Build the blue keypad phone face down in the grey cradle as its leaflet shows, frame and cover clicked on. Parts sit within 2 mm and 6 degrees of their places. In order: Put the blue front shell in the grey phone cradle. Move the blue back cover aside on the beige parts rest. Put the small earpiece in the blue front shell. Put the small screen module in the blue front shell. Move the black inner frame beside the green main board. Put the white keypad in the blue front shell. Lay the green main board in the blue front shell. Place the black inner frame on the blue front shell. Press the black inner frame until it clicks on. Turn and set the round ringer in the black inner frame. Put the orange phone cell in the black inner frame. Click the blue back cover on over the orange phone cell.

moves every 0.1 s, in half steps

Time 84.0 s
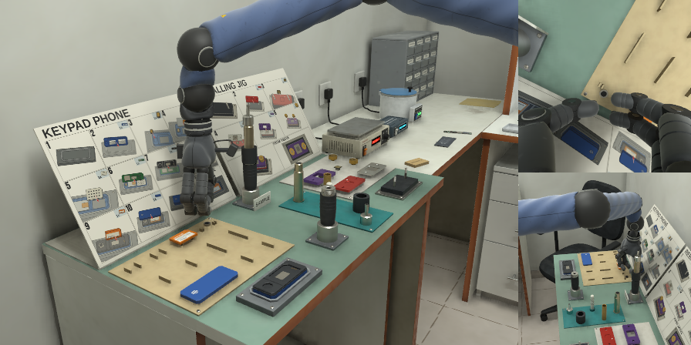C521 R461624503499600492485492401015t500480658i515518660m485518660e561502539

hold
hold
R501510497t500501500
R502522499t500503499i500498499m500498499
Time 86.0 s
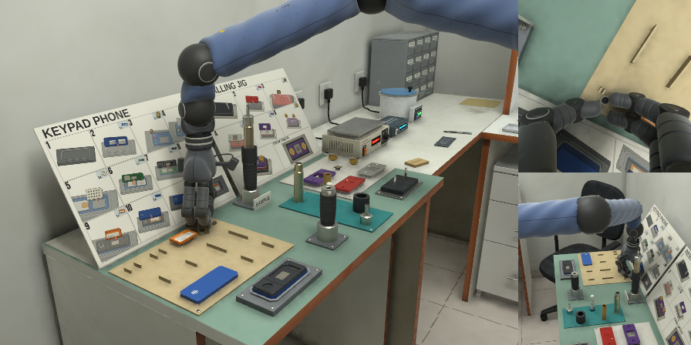C521 R461632503499600492485492401008t500484658i515515660m485514660e560507539

Ri500498499m500499500
hold
hold
R502490499500498500500e495496496
R502480496500494500500t500501499e497486495
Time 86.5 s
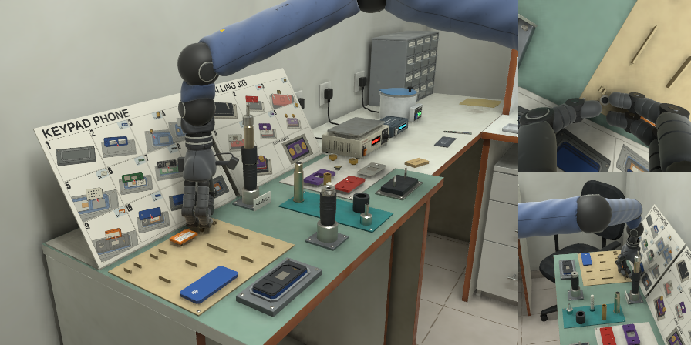C521 R461631504499600492486492401007t500484658i515515660m485513659e560506539

R505468485501486502500
R513460471503480501500
R522456451502478499500
R531460432502478499500
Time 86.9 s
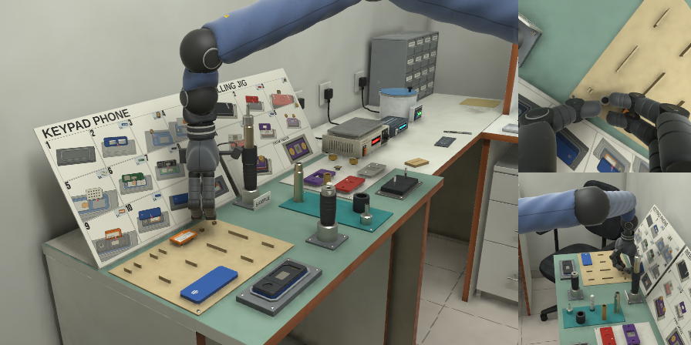C521 R464624496500600494501494400007t500484658i515515660m485513659e561500538

R539466418502478499500
R543474408502478499500e493478488
R543482406500478500500e489480486
R543486406500478500500
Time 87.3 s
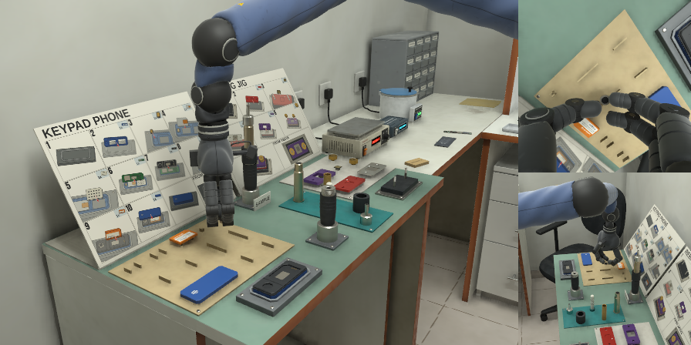C521 R474619476500600495518495402007t500484658i515515660m485513659e560494536

R544490407502478499500
R545492405502478499500
R544496403499478498500e470496474
R545500405499478498500e469494472
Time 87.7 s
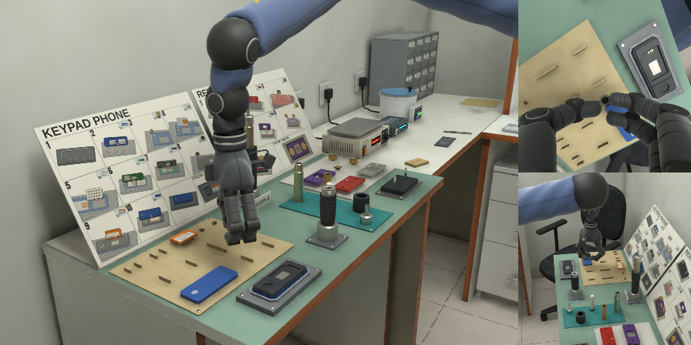C521 R483618456501600497534496406007t500484658i515515660m485513659e555492531

R545504405500478500500e465498470
R544508407500478500500e461502467
R540514415500478500500
R533520428500478500500
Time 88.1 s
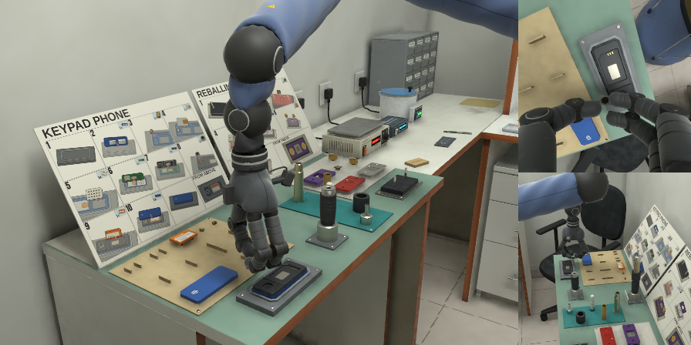C521 R491620439501600498548498412007t500484658i515515660m485513659e546491523

R526526447502478499500
R517526466502478499500
R508520483500484500500
R503512493500492500500
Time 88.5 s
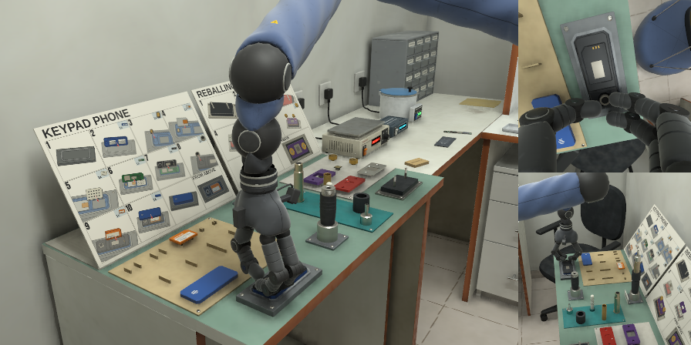C521 R495626431501600499561498421007t500484658i515515660m485513659e540494518

R502504499500496500500
hold
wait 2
R499500498
R498502497
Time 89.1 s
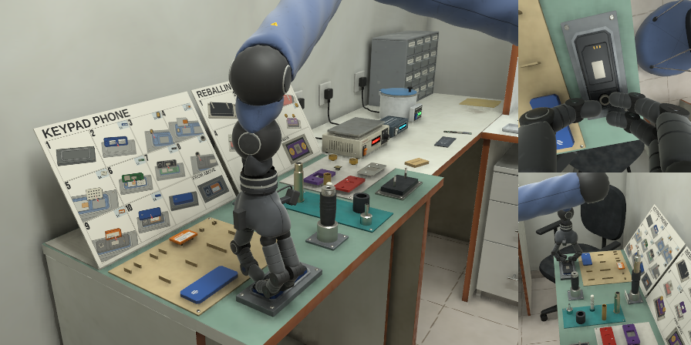C521 R495627431501600499562498421007t500484658i515515660m485513659e539494518

R501502497
R501502497
hold
hold
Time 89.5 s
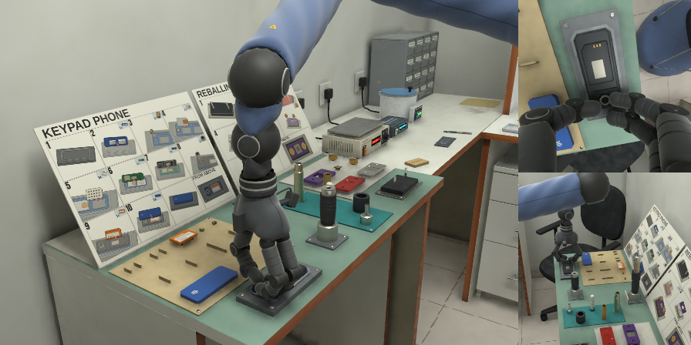C521 R495628431501600499562498421007t500484658i515515660m485513659e539495518

hold
Rt500501500
Rt500501500i500499500
Rt500498500i500502500m500502500
hold
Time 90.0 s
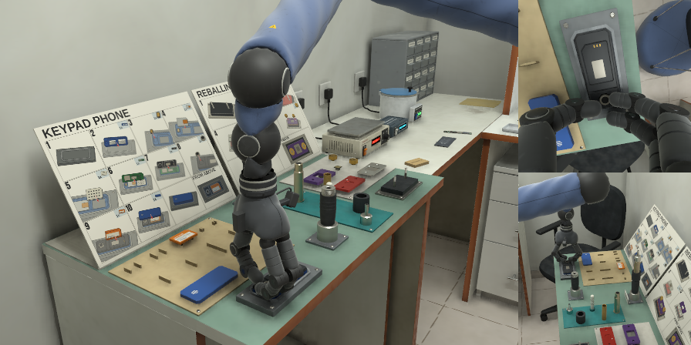C521 R495628431501600499562498421009t500484658i515516660m485514659e539495518

Rm500502500
Rm500502500
hold
R502492499t500492500i500508500m500509500
R502482499t500489501i500510500m500511500
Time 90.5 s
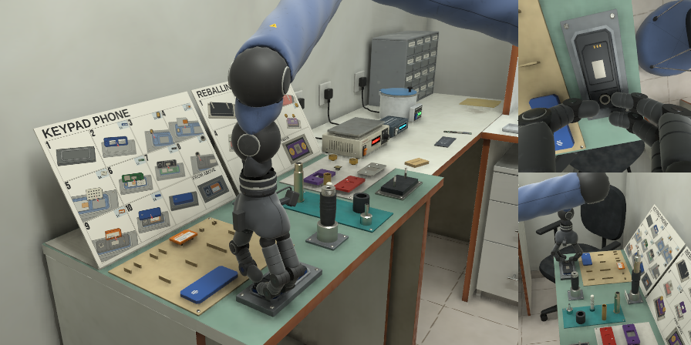C521 R495627431501600499562498421018t500479658i515520660m485520660e539495518

R494470506e512480504
R484460517500498500500e518474506
R472458531500496500500e523474511
R459462548500492500500
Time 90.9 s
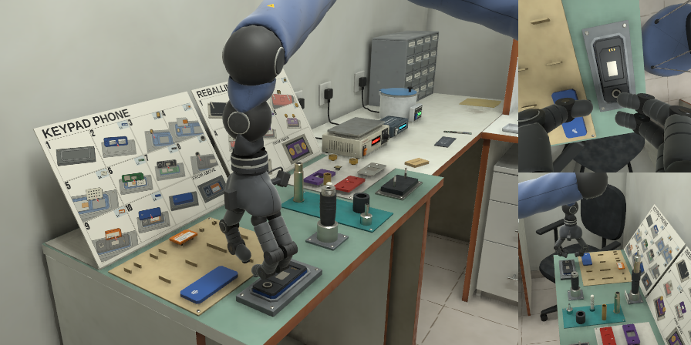C521 R490619436501600499564498423033t500471659i515527660m485527660e543489519

R450468561502490499500
R446476568503490501500
R444484569501490502500e516494511
R444488569501490502500e512494509
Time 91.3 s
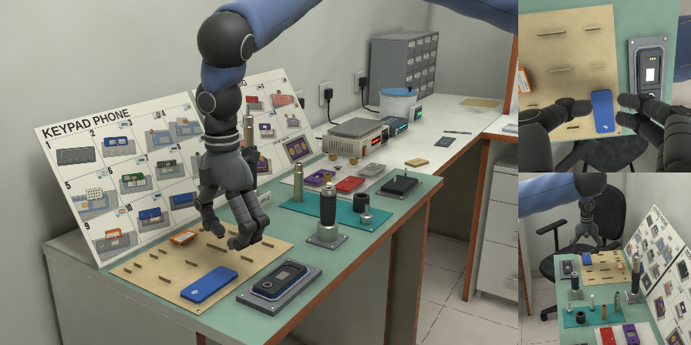C521 R478615452501600499570498428033t500471659i515527660m485527660e548486523

R442492570501490502500e508498505
R442496570501490502500
R440502571501490502500
R442506570504490502500
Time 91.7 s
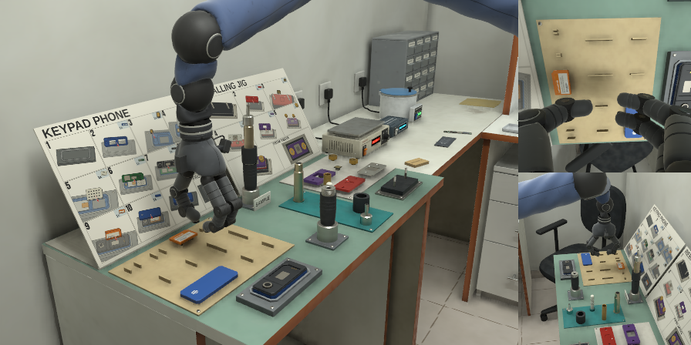C521 R467615466501600499575498433033t500471659i515527660m485527660e549486524

R446512568504490502500
R450518563502490503500e488514496
R458524554501492502500
R467528539501494502500
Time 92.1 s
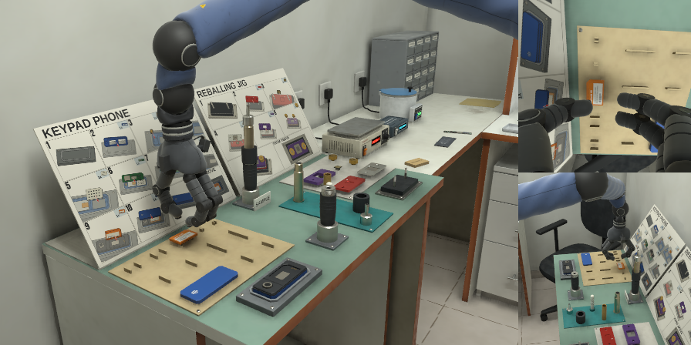C521 R455620482501600500579499439033t500471659i515527660m485527660e546489523

R479530522
R492524510
R500514500
hold
